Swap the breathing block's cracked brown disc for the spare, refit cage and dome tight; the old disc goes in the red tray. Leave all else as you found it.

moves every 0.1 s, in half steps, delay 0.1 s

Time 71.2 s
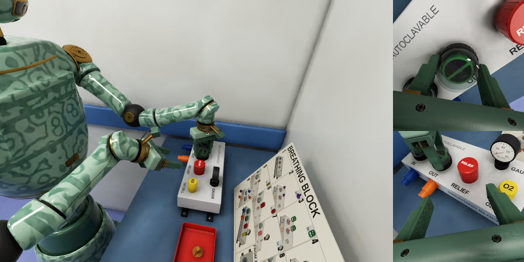C533 R484619383568558546556500417075e414594294 L512636415499600500403499476053e442597424

L501498502499608498500
L501498502499610498500
L501498502499610498500e504508526
L501498502499608498500
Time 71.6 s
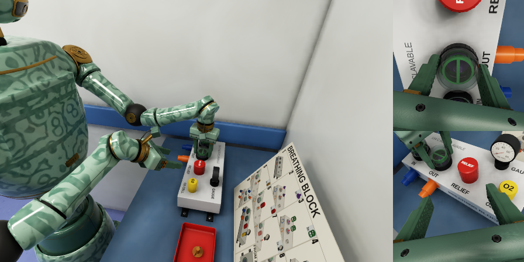C533 R484619383568558546556500417075e414595294 L511636415499600501417499556053e443598428

L501498502499608498500
L500498500499608498500
L500498500499608498500e505502530
L502498499499608498500
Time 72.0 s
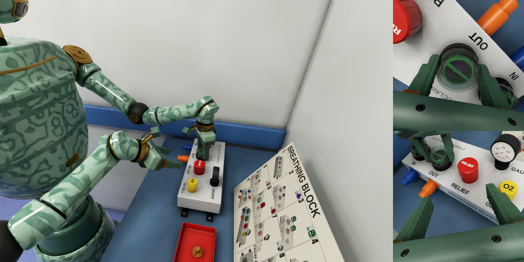C533 R484619383568558546556500417075e414594294 L511636415499600501485499599053e444599434

L502498499499608498500
L500498500499608498500
L500498500499610498500
L500498500499608498500
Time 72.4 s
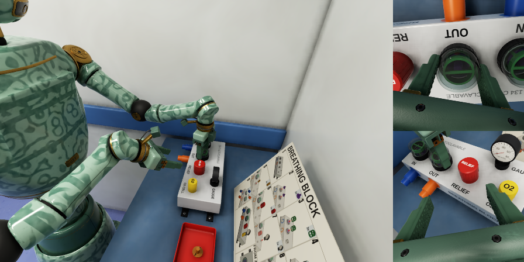C533 R485619383567558546556500417075e414594294 L512636415500600501563500577053e446598439

L500498500499608498500e504498511
L500498500500608500500
L499498498500608500500e501500502
L499498498500608500500e499502496
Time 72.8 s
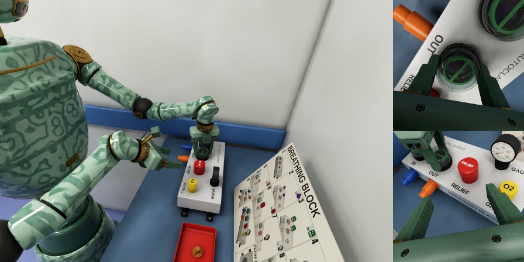C533 R484619383568558546556500417075e414595294 L512636415500600500600500506053e446598442

L499498498500608500500
L499498498500596500500
L500498500500578500500
L500498500500554500500
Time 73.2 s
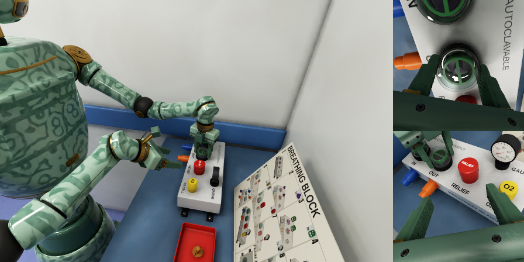C533 R484619383568558546556500417075e414595294 L512636415500600500577500436053e447597444

L500498500500528500500
L500498500499514498500
hold
hold
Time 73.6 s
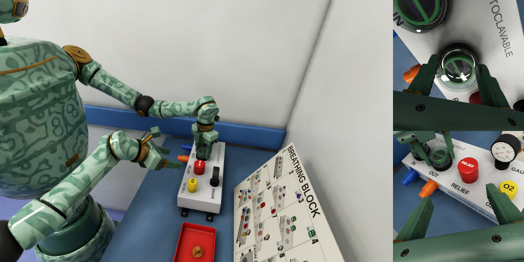C533 R484619383568558546556500417075e414595294 L512636415499600500565500424053e447596445

L500498500500506500521
hold
hold
L498500501
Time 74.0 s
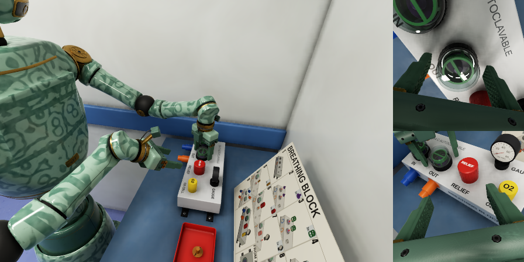C533 R484619383568558546556500417075e414595294 L512636415499600500563500422074e448596444

L498498501499498498500
L498486501500492500500
L498470501500486500500
L500452500500476500500
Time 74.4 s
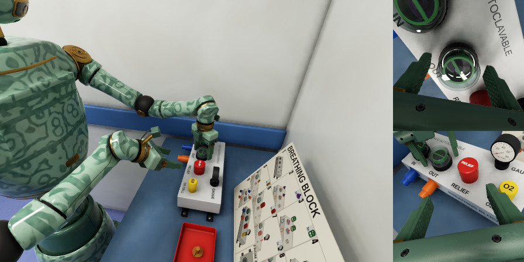C533 R484619383568558546556500417075e414595294 L512634415500600500566500425074e448595445

L499440498499470498500
L500440496495470493500
L502448495493472488500
L506454493491474482500
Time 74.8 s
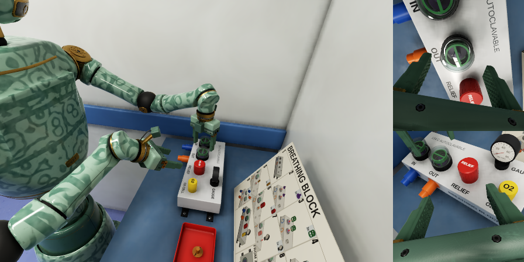C533 R484619383568558546556500417075e414595294 L512622415504600498580496441074e450593447

L507458491490478478500
L507462491490480478500
L507464491490480478500
L507468491491482482500
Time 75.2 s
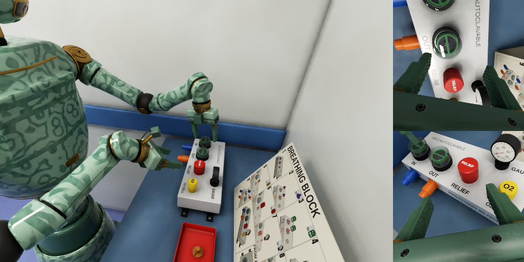C533 R484619383567558546556500417075e414595294 L514613413521598493587478456074e448596447

L504476494492486486500
L501488497
hold
L500500500
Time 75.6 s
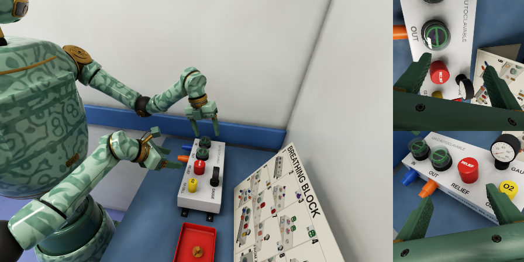C533 R484619383568558546556500417075e414595294 L515609412530595490588469465074e447598446

hold
hold
hold
hold
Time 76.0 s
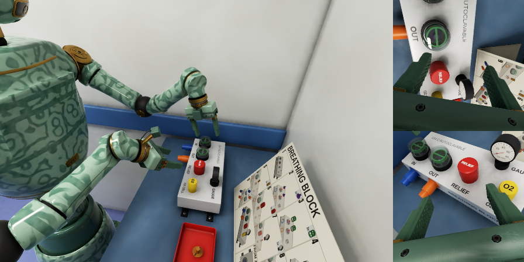C533 R484619383568558546556500417075e414595294 L515609411530595491588469465074e447598446

hold
hold
hold
hold
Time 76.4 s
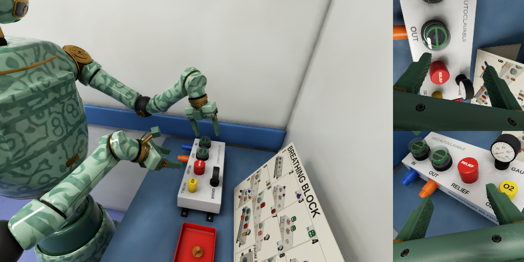C533 R484619383568558546556500417075e414595294 L515609411530595491588469465074e447598446

hold
hold
hold
hold
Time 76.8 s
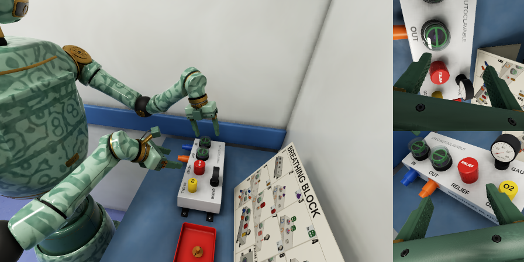C533 R484619383568558546556500417075e414595294 L515609411530595491588469465074e447598446

done
